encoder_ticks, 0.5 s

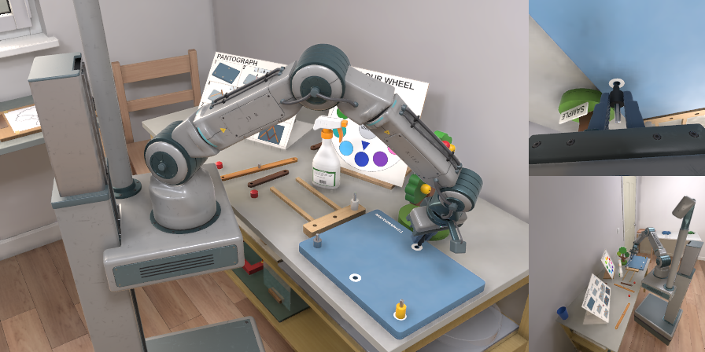R joints 36 52 9 85 21 61 47, 572 -184 63, 0 50 -87, -100 0 0, 18. Torso joints 446. Camera 1 -1087 852, 19 83 -52, 97 -25 -4
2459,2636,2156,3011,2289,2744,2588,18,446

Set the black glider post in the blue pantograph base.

2453,2637,2158,3023,2293,2730,2589,0,446
